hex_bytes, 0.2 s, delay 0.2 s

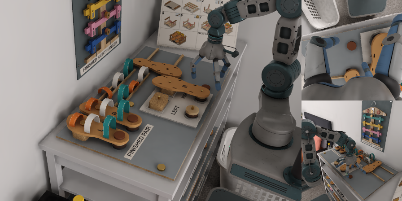R 296 796 1301, -1 100 0, -98 -1 -17, 101, tips 0 -59 157, 124 0 138, 0 61 158, -124 0 138. Base. Camera 876, 4 59 81, 100 -6 0

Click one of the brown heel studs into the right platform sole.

8077FD80C80080080099180086373F8008008008007A5794800800800800800800
